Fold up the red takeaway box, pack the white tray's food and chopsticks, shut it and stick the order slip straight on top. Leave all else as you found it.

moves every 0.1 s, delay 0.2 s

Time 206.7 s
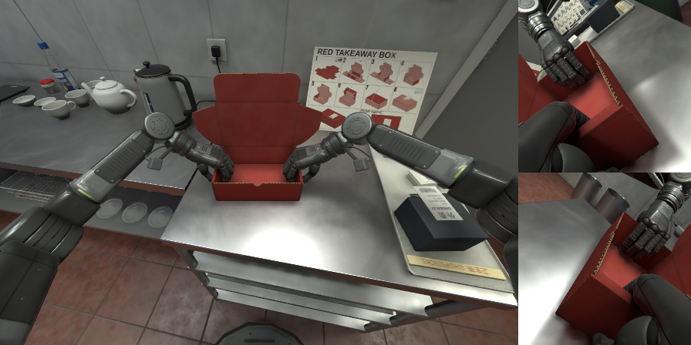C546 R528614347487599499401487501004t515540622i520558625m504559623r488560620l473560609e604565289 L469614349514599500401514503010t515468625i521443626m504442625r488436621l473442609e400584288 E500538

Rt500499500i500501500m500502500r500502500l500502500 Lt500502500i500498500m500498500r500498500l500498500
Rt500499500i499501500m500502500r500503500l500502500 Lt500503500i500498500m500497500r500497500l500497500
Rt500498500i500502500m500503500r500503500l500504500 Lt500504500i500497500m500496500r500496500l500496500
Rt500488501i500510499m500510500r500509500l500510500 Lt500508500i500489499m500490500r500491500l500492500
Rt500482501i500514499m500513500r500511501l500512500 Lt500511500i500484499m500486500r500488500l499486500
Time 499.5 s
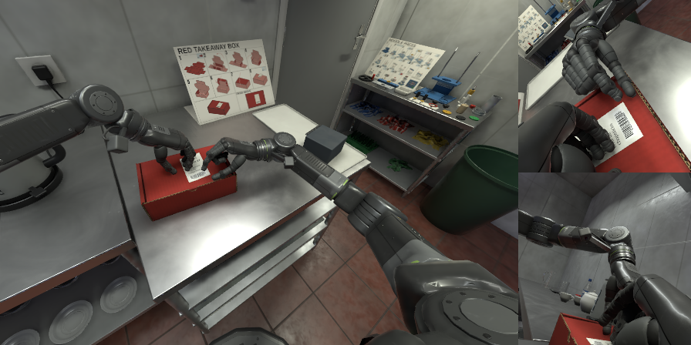C545 R472594343427553456440420503014t516526625i515565625m506543574r490540566l479539560e575598313 L450597348501600501413501451019t517470624i521436625m504437625r487435621l473433609e397548267 E476538

Rt502489501
hold
Rt504490500 Lt497502501i500499501
R501501498t504491500
R500500501t505491500
R499496503 Li499499500m500496502
R501489503t505493501
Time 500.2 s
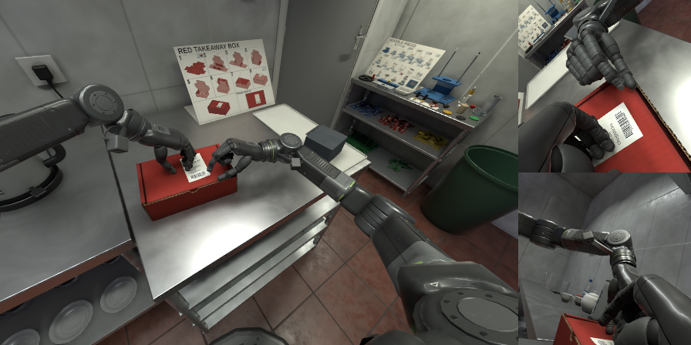C545 R476593342427553456440420503015t512525625i515565625m506543574r490540566l479539560e579598311 L450597347501600501413501451019t515470624i521435625m504436625r487435621l473433609e397548267 E476538

R506481503t504496501 Lt497503500
R518473503t504500501
R528469504t499508499e515491499 L499506498
R535469504501499497500t498509499e516490498 L499501498
R537471503502497494500t498508499e518482501 L499496498m500495502
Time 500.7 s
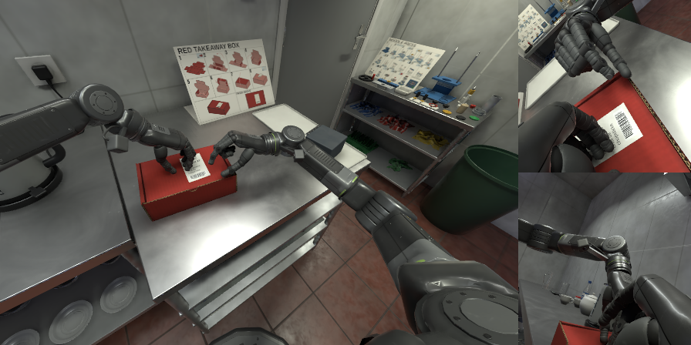C545 R479587343428553456440420503021t518518625i515565625m506543574r490540566l479539560e580595313 L450597347500600500413500451020t515470624i520435625m504436625r487435621l473433609e397548267 E476538

R540473502505495487500 L499490498t500501500i501500500
R543474500508493480500t499502500 L500486499500498500500t502499500
R545476499509492476500 L502488502498489500500t502498500m500502499
R542478499509493477500 L504494505495480499500i500501500m500504499
R527486499506495484500 L506498506494475499500t501499500m500504499e507484504
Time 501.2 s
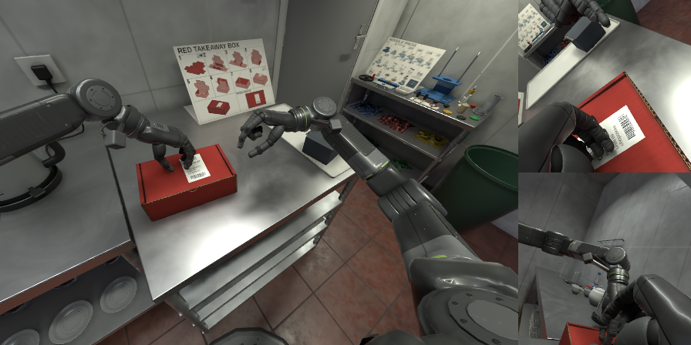C545 R499574345440567456428431495012t515528624i515565625m506543574r490540566l479539560e589584313 L450594347500600500413500450024t513472624i521435625m504432627r487435621l473433609e397546266 E476538

R511494499 L506499507494474499500m500502499
L505498507494473500500
R499499499 L505499507494473500500
L506498507494473500500
L506499507494473499500e517483507
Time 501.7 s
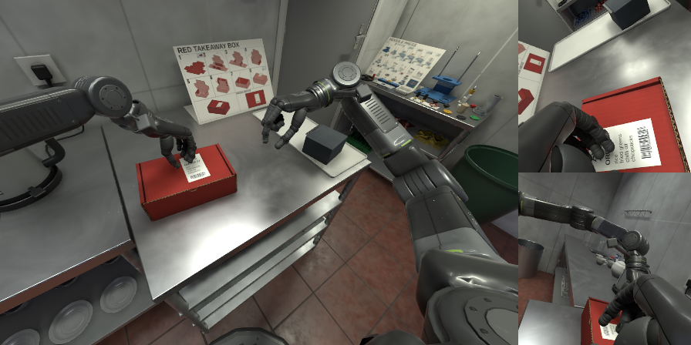C545 R511569345460581458415450484012t515528625i515565625m506543574r490540566l479539560e592574316 L452592350503599490440494421020t515471624i521436625m504436625r487435621l473433609e400538267 E476538

L506498507494473499500e519483507
L505498507494473499500e521484508
L505499506494473500500
L505500506494475500500
L503502503496484500500
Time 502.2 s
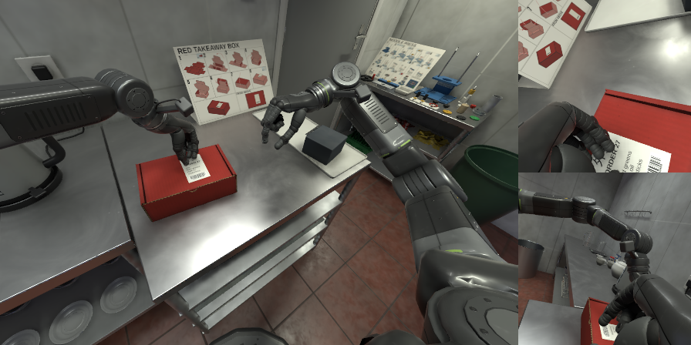C545 R511569345460581458415450484012t515528625i515565625m506543574r490540566l479539560e592574316 L456592354510598483481485403020t515471624i521436625m504436625r487435621l473433609e408530270 E476538

L501505500
L499508499
L500508499
L500508499
L501506498
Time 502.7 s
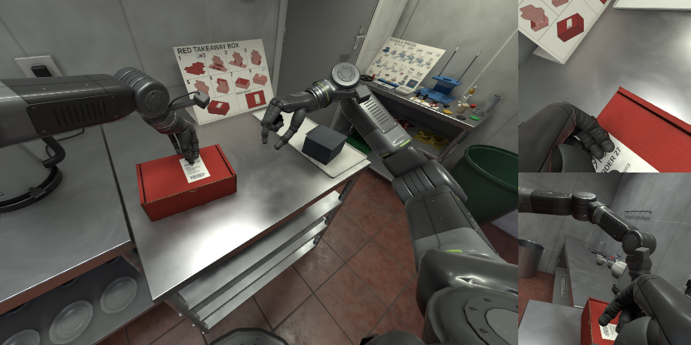C545 R511569345460581458415450484012t515528625i515565625m506543574r490540566l479539560e592574316 L457594356515597480504479402020t515471624i521436625m504436625r487435621l473433609e413528273 E476538

L501498496
L503491492
L507490484m500498501e496486494
L510493477
L508501481
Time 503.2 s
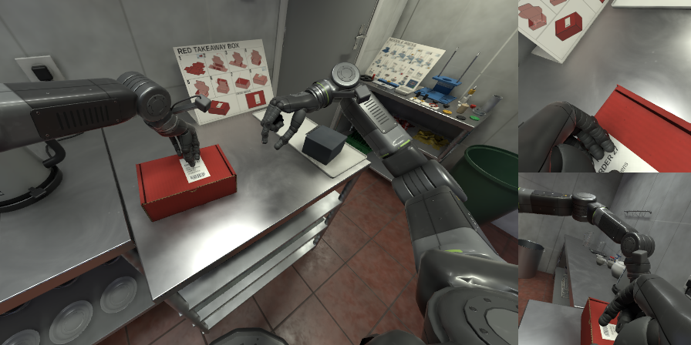C545 R511569345460581458415450484012t515528625i515565625m506543574r490540566l479539560e592574316 L458595355514597480504479402020t515471624i521436625m504436625r487435621l473433609e413528273 E476538

L503506491
L500510497
L500508498m500501500
L501498497
L503490492m500499501
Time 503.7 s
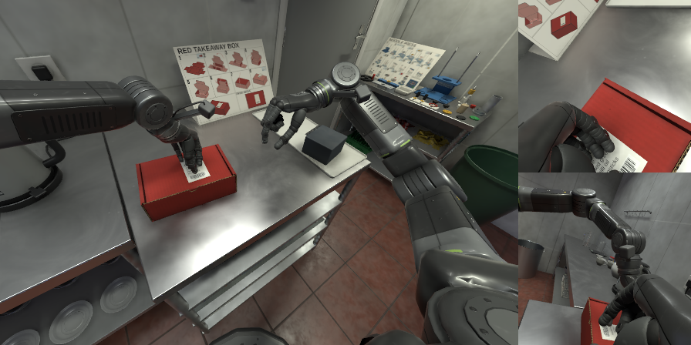C545 R511569345460581458415450484012t515528625i515565625m506543574r490540566l479539560e592574316 L460595349514597480504479402020t515471624i521436625m504435625r487435621l473433609e411525271 E476538

L508489483
L512493475e498484491
L510502479
L504506490
L500510497
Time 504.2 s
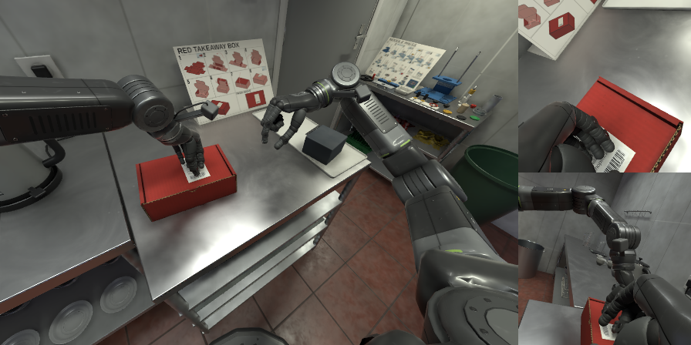C545 R511569345460581458415450484012t515528625i515565625m506543574r490540566l479539560e592574316 L464593343514597480504479402020t515471624i521436625m504436625r487435621l473433609e410521268 E476538

L500508499
L500497498
L500487497
L500479498
L499478499
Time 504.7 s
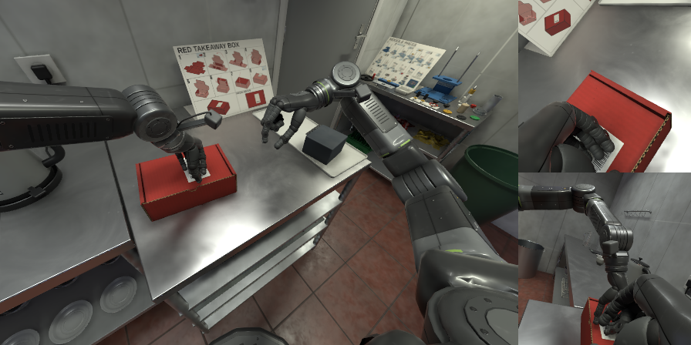C545 R511569345460581458415450484012t515528625i515565625m506543574r490540566l479539560e592574316 L465596341514597480504479402019t515471624i521436625m504437625r487435621l473433609e410520268 E476538

L499485499
L499493499
hold
hold
hold
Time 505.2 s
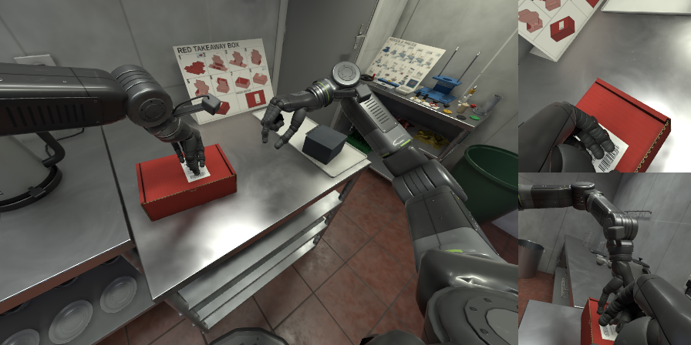C545 R511569345460581458415450484012t515528625i515565625m506543574r490540566l479539560e592574316 L465588341514597480504479402020t515471624i521436625m504436625r487435621l473433609e410518266 E476538

Rt500494500i500506500 L500485499t500505500i500494500m500495500r500495500l500495500e503493498
Rt500488500i500512500 L499472497t500511500i500489500m500489500r500489500l500489500e502488494
Rt500484500i499516501 L493468491502503500500t500515500i500485500m500485500r500485500l500486500e493486487
Rt500487500i499513500 L484476481504506500500t500515500i500485500m500485500r500487500l500488500
L472485467508512501500r500491500l500493500
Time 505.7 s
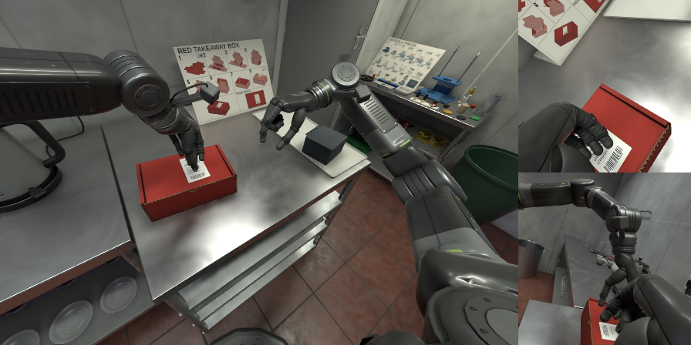C545 R511569345460581458415450484020t515523625i516571625m506544574r490540566l479539560e592574316 L465584341514597480504479402030t515475625i521430625m504431625r487430621l473428609e410516265 E476538

L462493455511516501500r500495500l500496500
L457498448512519501500l500497500e445507443
L457498447512519502500e448514438
L457499448512519502500e452522434
L457499448512520502500e456531429
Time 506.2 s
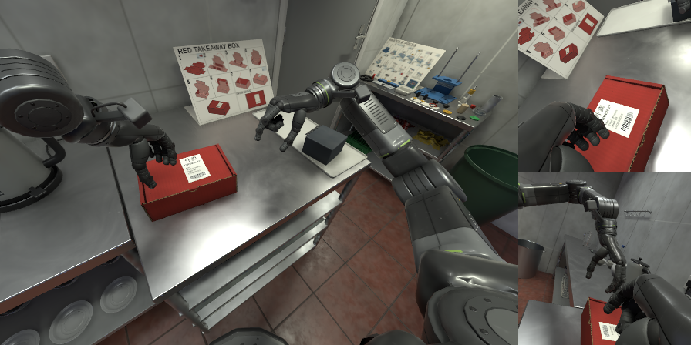C545 R511569345460581458415450484039t515510625i515584625m506544574r490540566l479539560e592574316 L448577323510599493480495402059t515490625i521416625m504416625r487415621l473414609e391514246 E476538

L456500448512520502500e463538425
L458500450511518501500
L473499467507512501500
hold
L499499499
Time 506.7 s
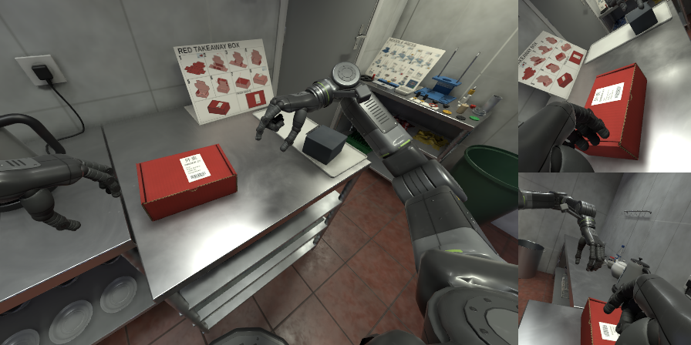C545 R511569345460581458415450484039t515510625i515584625m506544574r490540566l479539560e592574316 L428577299507599512451514414060t515491625i521416625m504416625r487415621l473413609e371529210 E476538

hold
hold
hold
hold
hold
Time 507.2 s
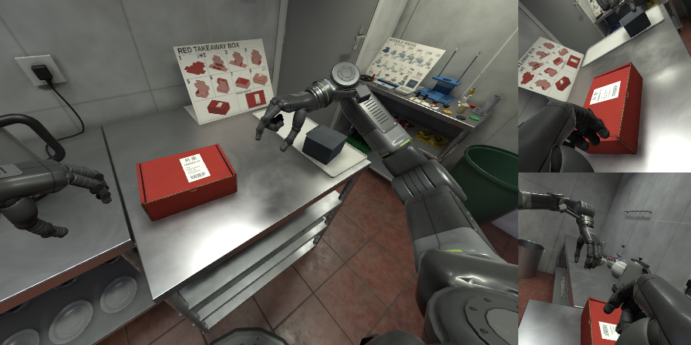C545 R511569345460581458415450484039t515510625i515584625m506544574r490540566l479539560e592574316 L427577298507599512448514415060t515491625i521416625m504416625r487415621l473413609e369532205 E476538

hold
hold
hold
hold
hold
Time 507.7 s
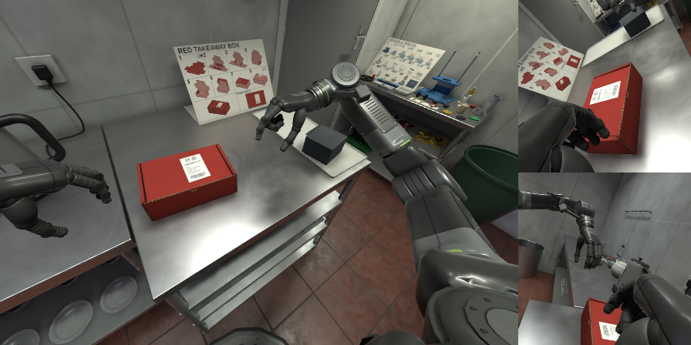C545 R511569345460581458415450484039t515510625i515584625m506544574r490540566l479539560e592574316 L427577298507599512449514415060t515491625i521416625m504416625r487415621l473413609e369532206 E476538

hold
hold
hold
hold
hold
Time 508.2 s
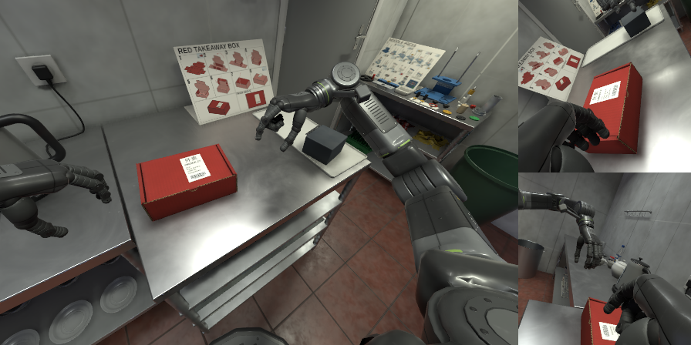C545 R511569345460581458415450484039t515510625i515584625m506544574r490540566l479539560e592574316 L427577298507599512449514415060t515491625i521416625m504416625r487415621l473413609e369532206 E476538

done
